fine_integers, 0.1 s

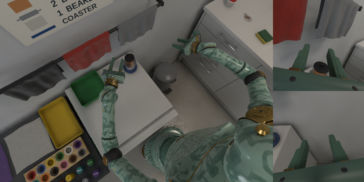R 619 -345 1016, 85 19 -50, 23 -97 3, 43. L 677 54 1107, 71 -71 -3, -71 -71 1, 37. Base. Camera 299 198 1795, 25 -18 -95, -57 -82 0
61924,-34477,101611,-26185,-3272,-15215,4347,67679,5378,110691,17882,-7342,17338,3707,0,0,0

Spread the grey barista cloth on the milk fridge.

63576,-32250,102537,-25170,-4020,-15092,4347,68183,4700,110687,17877,-7231,17429,4107,1,-3,1
